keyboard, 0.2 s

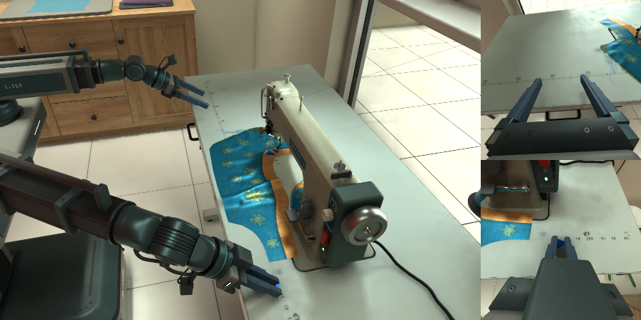R 64 631 402, 72 69 10, 14 0 -99, 14. L -128 597 1089, 82 55 19, 23 0 -97, 80. Camera 1407, 0 62 78, 100 0 0

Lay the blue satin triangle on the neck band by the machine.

R> d4 f2 w1 j1
